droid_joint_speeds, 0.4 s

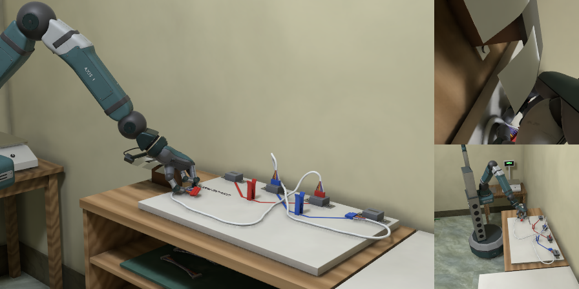R joints 68 33 111 -12 -51, 267 -570 22, -31 -49 -81, 87 -50 -3, 0, tips 18 35 107, 19 53 108, 7 44 63. Torso joints 478. Base. Camera -1012 -1205 505, 89 39 -24, 40 -92 2

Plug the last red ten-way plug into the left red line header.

[0.05, 0.21, -0.73, 1.25, 0.52, 1.00, -0.002, -0.007, 0.005, -0.002, 0.005, 0.004, 0.000, 0.000, 0.008, 0.000, 0.000, 0.000, 0.000]
